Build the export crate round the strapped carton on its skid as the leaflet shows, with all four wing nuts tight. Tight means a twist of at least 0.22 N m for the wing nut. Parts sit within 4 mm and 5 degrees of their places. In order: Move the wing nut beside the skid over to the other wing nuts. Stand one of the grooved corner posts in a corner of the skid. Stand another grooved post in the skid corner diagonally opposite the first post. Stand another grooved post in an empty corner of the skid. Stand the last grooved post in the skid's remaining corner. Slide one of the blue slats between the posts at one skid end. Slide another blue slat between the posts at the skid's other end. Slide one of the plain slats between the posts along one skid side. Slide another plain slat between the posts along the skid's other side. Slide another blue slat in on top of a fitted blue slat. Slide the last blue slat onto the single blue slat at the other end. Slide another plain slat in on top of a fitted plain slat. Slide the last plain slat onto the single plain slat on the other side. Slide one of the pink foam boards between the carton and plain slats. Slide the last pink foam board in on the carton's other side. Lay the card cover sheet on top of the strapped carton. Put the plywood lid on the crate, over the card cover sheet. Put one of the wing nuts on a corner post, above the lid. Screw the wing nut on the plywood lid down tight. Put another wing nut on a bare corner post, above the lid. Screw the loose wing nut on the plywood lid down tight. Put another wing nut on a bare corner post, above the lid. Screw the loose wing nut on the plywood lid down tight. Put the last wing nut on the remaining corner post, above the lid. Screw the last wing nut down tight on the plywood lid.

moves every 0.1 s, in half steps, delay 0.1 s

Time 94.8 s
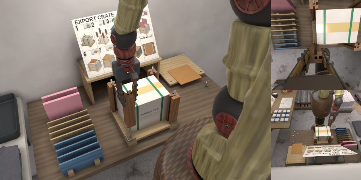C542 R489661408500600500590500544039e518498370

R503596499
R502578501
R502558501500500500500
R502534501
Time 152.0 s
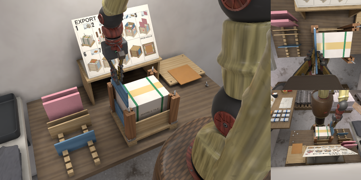C542 R478648431501600500590499543007e518500374

hold
hold
R503498499
R501502498499500502500
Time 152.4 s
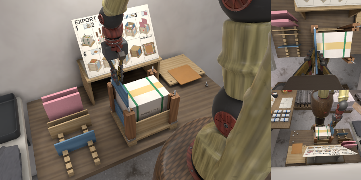C542 R478648431501600501590499543007e518500374

R501506496
R501510498
R503510499
R503510499
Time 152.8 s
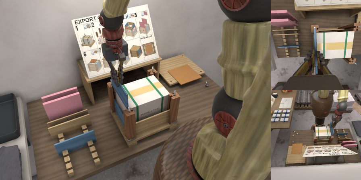C542 R478651431501600500590499543007e517501375

R503508497
R503506497
hold
hold
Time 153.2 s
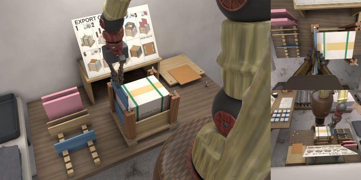C542 R478652431501600500590499543007e517502375

hold
R503504499
R503514499
R501532498
R500544500
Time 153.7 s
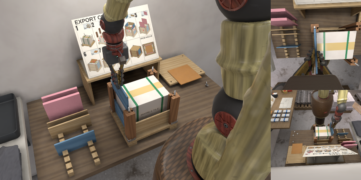C542 R478654430501600500590499543007e516503376

R500558500
R502560501
R503554497
R503540499
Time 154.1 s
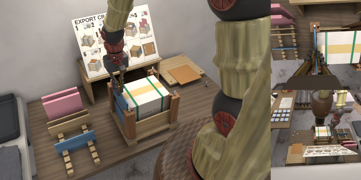C542 R478667431501600500590499543007e512512382

R503522497
R503510499502500501505
hold
hold
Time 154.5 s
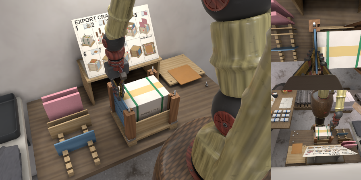C542 R478672431501600501590499543007e511514384

R501498498
hold
hold
R503496499
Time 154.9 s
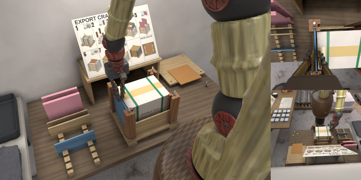C542 R478672431501600501590499543012e511514384

hold
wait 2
R501490498500498500500
R496482494500496500500
R481472487500486500500
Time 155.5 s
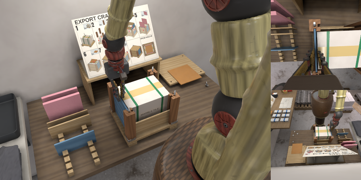C542 R478671431501600501590499544012e511514384

R465468477500476500503
R444462466500460500500
R427464455499446502504
R409480445499432502500
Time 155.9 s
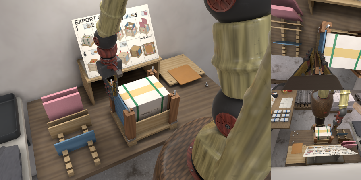C542 R467664424500600501575499566012e507509377

R398502439500422500506
R397528437500416500500
R399550437499412502500
R406572442499412502500
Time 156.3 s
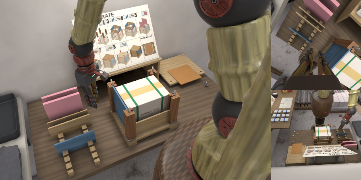C542 R447669412500600501528499596018e495514372

R414588449499414502504
R427596455499424502500
R439592462499434502500
R454578469499450502500
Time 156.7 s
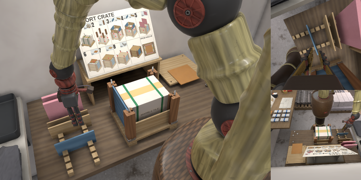C542 R431687402501600501475500597022e480530370

R467562478499462504500
R483542488499478504500
R493526495501490503500
R498512499501498503500
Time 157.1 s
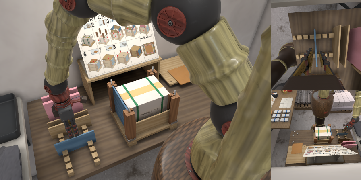C542 R425697399500600500457500590022e474539370

hold
hold
hold
R504500499
R503504499
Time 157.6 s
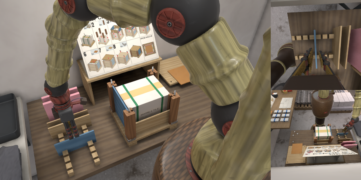C542 R425698399499600500457499590022e474540370

R503514499500498500500
R502522501
R503528499
R503526499500500500484
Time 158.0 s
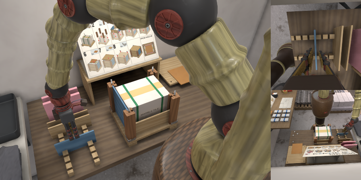C542 R425702399500600500456500590022e473544371

R503518499
R504510499
hold
R502498501
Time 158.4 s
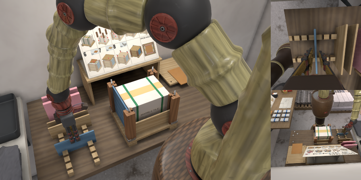C542 R425706399500600500456500590016e472546371

hold
hold
hold
hold
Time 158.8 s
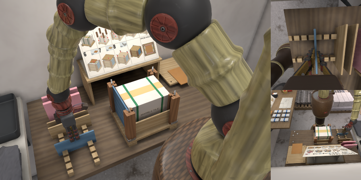C542 R425706399500600500456500590007e472546371

R503488499
R503474499
R502450501
R504430499
R504404499
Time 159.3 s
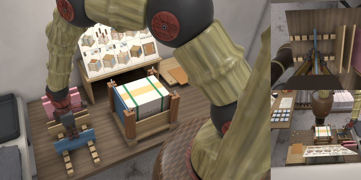C542 R425702399500600500456500590007e473543371

R504384499
R507368505499504502500
R518366510500508500500
R538374519498514499500
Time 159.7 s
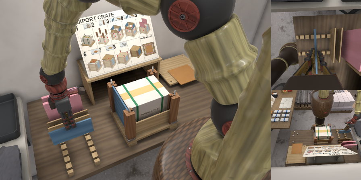C542 R426678399498600501458499591007e483521366

R553388529498522499500
R577404541498532499500
R593416549499540497500
R609428557499548497500
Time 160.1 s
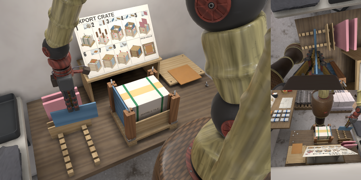C542 R435659404498600501470499596007e493509365

R618436562499552497500
R622440563501554498500
R624442564501554498500
R626446565499554497500
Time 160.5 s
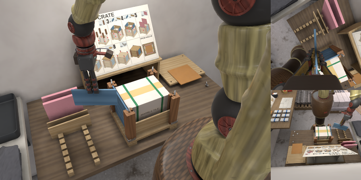C542 R460644418498600501509499600007e513497366

R627450567499554497500
R627456567499554497500
R629462568501554496500
R631468569501556496500
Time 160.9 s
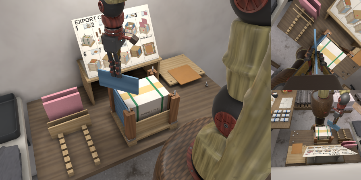C542 R484635431498600500544501590007e527492368

R631472567501554496500
R629476566501554498500
R624482564501552498500
R611500558501546496500
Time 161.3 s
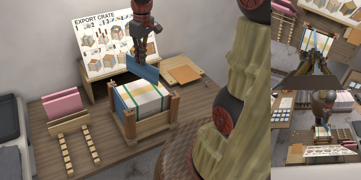C542 R509630445499600501574500567007e538491372

R595522550501538496500
R572544536501530496500
R552556527501522498500
R530562512501514498500
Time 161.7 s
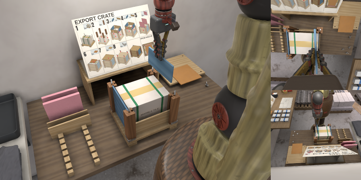C542 R525634454500600500587500549007e542494378

R514562503
R505548498
R501530496
R501512496
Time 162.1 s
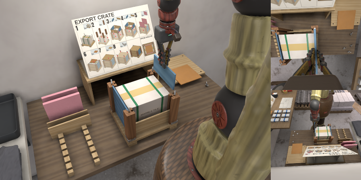C542 R529647456501600500590499543007e542501386

hold
R501496498
hold
hold
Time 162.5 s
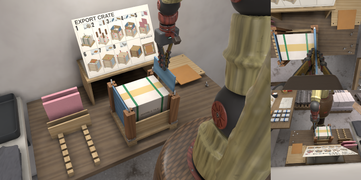C542 R529649456501600501590499543007e542501386

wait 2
R498496495
hold
R498496495
hold
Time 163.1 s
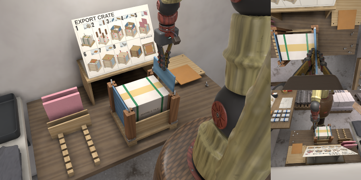C542 R529649456501600501590499543007e542501386

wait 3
R499500497
R499504497500502500500
R499508497
R501508498
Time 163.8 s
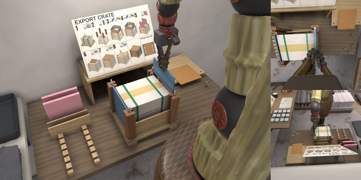C542 R528650456501600500590499543007e542502387

R501508496
R501508496
R499506496
hold
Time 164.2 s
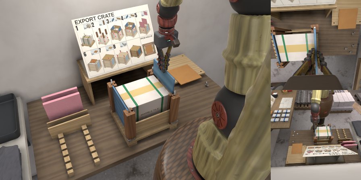C542 R529652456501600500590499543007e542503388

hold
hold
R501502498
R501512498
R499532496
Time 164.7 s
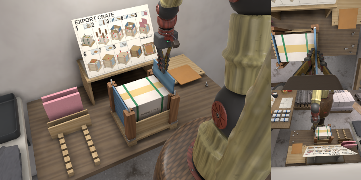C542 R529653456501600500590499543007e542504389

R499546497
R499558496
R499560497
R499554496
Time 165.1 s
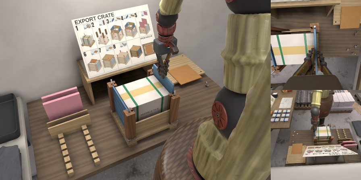C542 R528662456501600500590499543007e541509393

R499540496
R499524496
R499510496502500501505
hold
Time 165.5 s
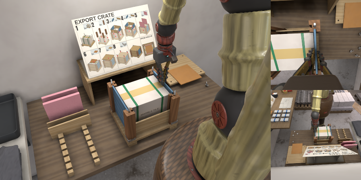C542 R528671456501600500590499543007e540515398

R499498496
hold
hold
R501496498
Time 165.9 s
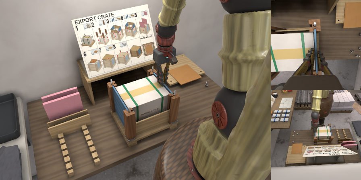C542 R528672456501600501590499543013e540515398

hold
hold
hold
hold
